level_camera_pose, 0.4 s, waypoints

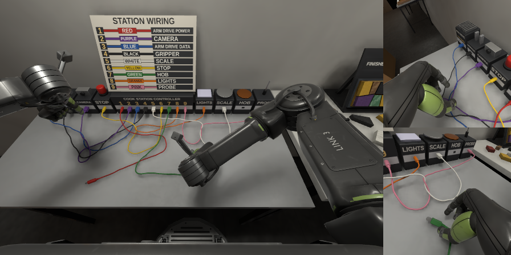R 31 544 298, -26 91 34, 79 0 61, 15, tips 14 25 125, 15 68 125, 7 43 74, -10 40 66, -22 39 60. L -413 384 378, 5 94 35, 100 -2 -8, 15, tips 14 -25 124, 15 -68 126, 6 -43 74, -10 -40 66, -21 -40 59. Base. Head 0 51. Camera 1412, 0 78 62, 100 0 0
R508636324474591534579500561015t500500500i500500500m500500500r500500500l500500500 L397596344505594535600498492015t500500500i500500500m500500500r500500500l500500500 B500500500 E500500

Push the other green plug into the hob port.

R506637324473591533577500563015t499501499i500499500l501500500 L397596345505594535600498492016
